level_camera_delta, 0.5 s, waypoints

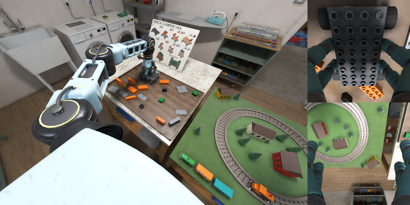R 444 109 193, 0 100 0, -76 0 65, 112, tips 19 -66 131, 19 66 131, -19 66 131, -19 -66 131. L -36 480 619, 0 100 0, 62 0 79, 57, tips 19 35 130, 19 -38 131, -19 -37 131, -19 36 131. Base. Head 40 53. Camera 1409, 0 80 60, 100 0 0

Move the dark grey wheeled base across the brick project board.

R500500500500500500500i500500500m500500500 L569414418500520501485t500472492i500545483m500544483r500458484 B500500500
